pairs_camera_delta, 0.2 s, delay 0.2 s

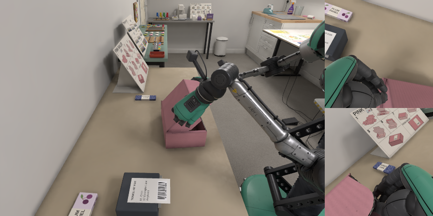R 113 -76 910, -78 62 -8, -46 -49 74, 0, tips 15 40 124, 21 55 126, 4 53 125, -12 57 120, -27 51 109. L 66 14 650, 1 22 97, 79 -60 12, 0, tips 15 -41 125, 21 -53 126, 4 -51 125, -13 -51 122, -28 -53 110. Base. Camera 560, 0 -84 -55

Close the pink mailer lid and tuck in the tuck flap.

R: position x=+0 y=+2 z=+1 rotation rx=+0.0 ry=+0.0 rz=-0.5 thumb thumb_x=+1 thumb_y=+17 thumb_z=-7 index index_x=-1 index_y=-15 index_z=-6 middle middle_x=+0 middle_y=-2 middle_z=-1 ring ring_x=+0 ring_y=-1 ring_z=+0 little little_x=+0 little_y=+0 little_z=+0 | L: position x=-22 y=-24 z=+25 rotation rx=+0.9 ry=+10.2 rz=-1.0 thumb thumb_x=+2 thumb_y=-22 thumb_z=-9 index index_x=-1 index_y=+13 index_z=-5 middle middle_x=+1 middle_y=+7 middle_z=-4 ring ring_x=+0 ring_y=+0 ring_z=+0 little little_x=+0 little_y=+0 little_z=+0 | base forward=+0 left=+0 turn_left=+0.0
